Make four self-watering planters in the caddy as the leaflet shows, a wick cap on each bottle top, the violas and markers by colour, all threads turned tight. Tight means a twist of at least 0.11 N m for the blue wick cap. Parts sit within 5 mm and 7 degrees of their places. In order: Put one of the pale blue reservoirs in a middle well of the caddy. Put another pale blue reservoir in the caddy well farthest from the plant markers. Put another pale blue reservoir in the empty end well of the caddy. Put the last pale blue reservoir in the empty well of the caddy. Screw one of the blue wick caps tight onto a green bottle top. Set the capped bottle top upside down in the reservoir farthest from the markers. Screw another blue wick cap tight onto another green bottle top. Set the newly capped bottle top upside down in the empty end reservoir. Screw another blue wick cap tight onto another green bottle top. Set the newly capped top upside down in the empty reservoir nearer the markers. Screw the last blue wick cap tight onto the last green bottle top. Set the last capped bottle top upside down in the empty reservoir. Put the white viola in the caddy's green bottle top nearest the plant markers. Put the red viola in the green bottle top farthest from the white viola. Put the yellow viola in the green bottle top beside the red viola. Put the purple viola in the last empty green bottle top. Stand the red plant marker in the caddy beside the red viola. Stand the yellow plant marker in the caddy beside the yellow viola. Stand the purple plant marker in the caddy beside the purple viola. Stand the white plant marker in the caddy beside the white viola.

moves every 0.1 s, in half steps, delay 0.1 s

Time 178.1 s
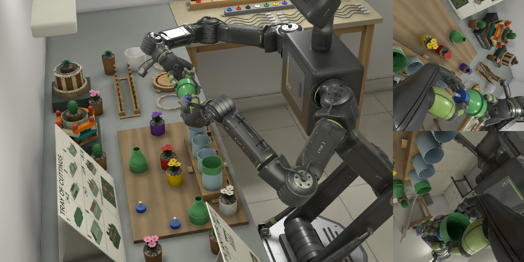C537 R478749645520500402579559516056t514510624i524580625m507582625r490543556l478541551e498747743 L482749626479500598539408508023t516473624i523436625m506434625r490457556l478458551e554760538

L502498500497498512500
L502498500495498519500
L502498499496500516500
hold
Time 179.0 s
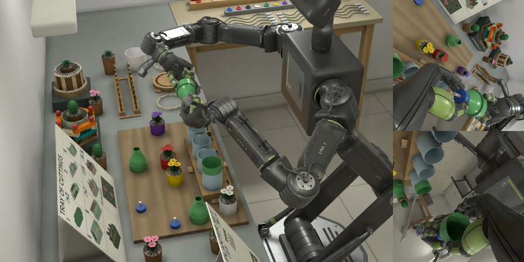C537 R478749645520500402579559516056t514510624i524580625m507582625r490543556l478541551e498747743 L482749626479500598547412510024t516474624i523436625m505434625r490457556l478458551e556761537

Lt500504500i500496500m500495500
R502498500 Lt498509500i500488500m500489500r500501502l500501501
Lt498510500i500488500m501488500r500500504l501502505
Lt499506500i500492500m501493500r500501504l500501503
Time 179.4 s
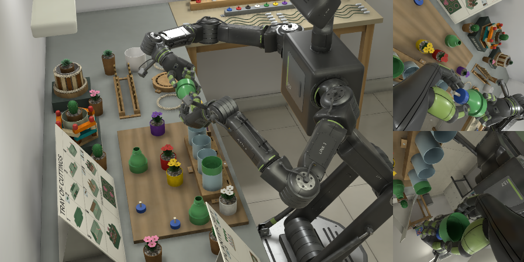C537 R478749645520500402579559517056t516510625i524580625m506582625r490543556l478541551e498747743 L482749626479500598547412510038t516480624i523428626m505427626r490458557l478459551e556761537

Lr500503504l501502505
Lm500501500r500502504l501501504
Lt500499500r500502504l501501504
R501498504499500504500 L504498493r500500502
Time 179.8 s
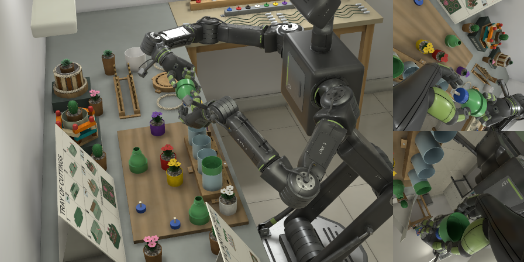C537 R478749645520500402579559517056t516510625i524580625m506582625r490543556l478541551e498747743 L482749626479500598547412510047t515484624i523423626m506422626r490460563l479461557e556761537

R500498508497498514500 L507498479r500500502l500500502
R500496515497498530500t500516499i499495500 L510496459496500499500
R501494519501496544500 L511494439489500495500r500500502
R503492521509494556500 L506494425474498489500
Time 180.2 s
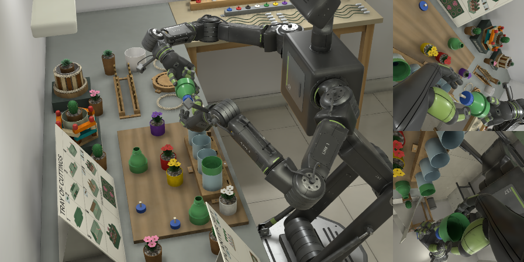C537 R477749648521502402569571517056t516510625i524580625m506582625r490543556l478541551e498746745 L483749619479502598546412512046t515484624i523423626m506423626r490460565l478461560e559760535

R505492520517490564500t499516498 L499490421455498483500
R508492516525486566500 L490492423440498477500
R509490515531484564500 L481496427427496471500
R509490515534480562500e502442490 L478508433419494469500
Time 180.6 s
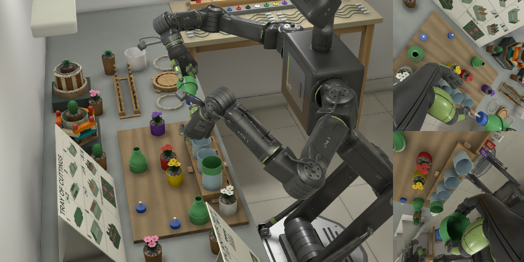C537 R479749652523528407527590533056t515510624i523580625m506582625r490543556l478541551e500738748 L481750602480540590534417544046t515484624i523423626m506423626r490460566l478461560e557750534

R509492513532476562500e503444486 L477524436417492471500e443414539
R512496511532472560500 L476540438418490473500e460408537
R514498512535466556500 L479552437418490475500e465410543
R512504511536462552500 L479562437423490479500e466426547
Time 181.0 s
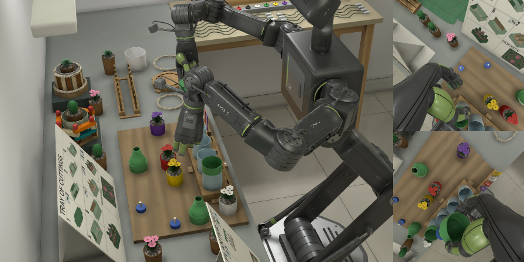C537 R480749655519560422478580556056t515510624i523580625m506582625r490543556l478541551e501726746 L476758586490587549517453587046t515484624i523423626m506423626r490460566l478461560e546732542

R510512509535458550500 L478570439433488481500e465446549
R511516507534456546500 L481576446448490487500e466464545
R512518509537452542500t499515499 L484582457465492493500e471490532
R515520508538450536500 L491584469480494497500e477518517
